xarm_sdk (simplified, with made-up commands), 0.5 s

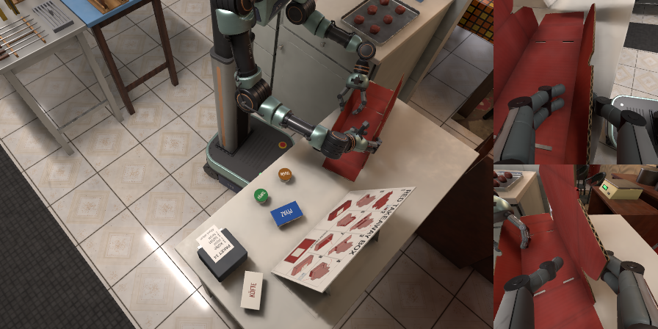R 565 -106 962, 33 79 -51, 94 -33 11, 35, tips 0 -27 145, 12 24 146, -12 26 146. L 434 53 862, 21 -69 -69, -98 -16 -15, 32, tips 0 25 145, 12 -24 146, -12 -25 146. Base. Camera 587 -953 2024, -27 41 -87, 83 56 1
right.set_servo_cartesian([564.8, -106.2, 961.6, 168.1, -58.3, 81.0])
right.set_gripper_position(238)
right.move_thumb(0.0, -27.1, 145.2)
right.move_index(11.5, 24.2, 146.2)
right.move_middle(-11.5, 26.5, 146.3)
left.set_servo_cartesian([434.1, 53.2, 861.9, -168.0, -45.3, -89.5])
left.set_gripper_position(219)
left.move_thumb(0.0, 25.3, 145.0)
left.move_index(11.5, -23.6, 146.4)
left.move_middle(-11.5, -24.9, 146.0)
base.move(0.0, 0.0, 0.0)

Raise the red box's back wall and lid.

right.set_servo_cartesian([625.7, -122.7, 956.7, 204.4, -59.4, 28.6])
right.set_gripper_position(241)
right.move_thumb(0.0, -27.9, 145.6)
right.move_index(11.5, 25.5, 146.1)
right.move_middle(-11.5, 26.1, 146.2)
left.set_servo_cartesian([433.2, 53.7, 852.1, -170.0, -45.0, -88.3])
left.set_gripper_position(251)
left.move_thumb(0.0, 25.2, 145.0)
left.move_index(11.5, -23.7, 146.4)
left.move_middle(-11.5, -33.8, 149.9)
base.move(0.0, 0.1, 0.0)
